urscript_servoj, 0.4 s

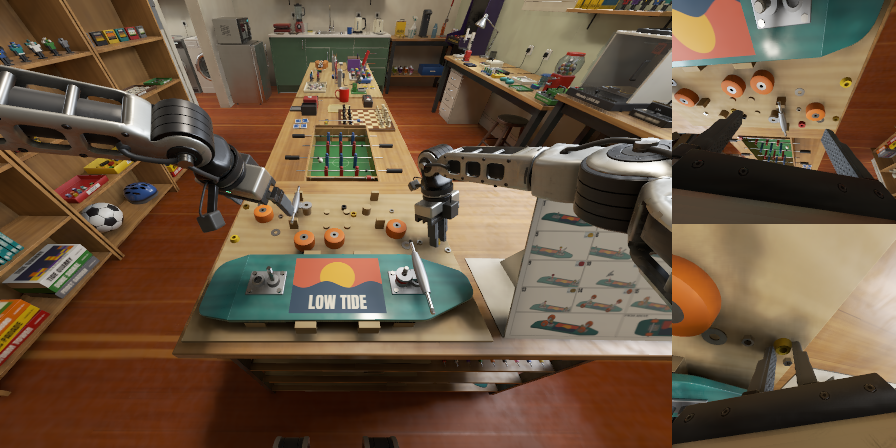R joints 87 25 -114 55 -80 89 -7, 509 -269 23, -30 -22 -93, 59 -81 0, 24. L joints 121 44 -126 117 -101 52 -121, 478 152 170, 45 -15 -88, 31 95 0, 110. Torso joints 453. Base. Head 0 45. Camera 120 1 469, 71 0 -71, 0 -100 0
servoj([1.5109, 0.4363, -1.9900, 0.9556, -1.4042, 1.5591, -0.1308]) # right
rq_move(200) # right
servoj([2.1078, 0.7622, -2.1914, 2.0467, -1.7638, 0.9019, -2.1184]) # left
rq_move(0) # left
set_torso([0.453])
set_base([0.000, 0.000, 0.0000])
set_head([-0.0019, 0.7859])

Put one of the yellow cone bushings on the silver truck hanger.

servoj([1.5357, 0.4524, -1.9838, 0.9889, -1.3967, 1.5792, -0.1011]) # right
rq_move(209) # right
servoj([2.1094, 0.7612, -2.1904, 2.0468, -1.7619, 0.9033, -2.1184]) # left
set_base([0.000, 0.000, 0.0003])
set_head([-0.0042, 0.7844])
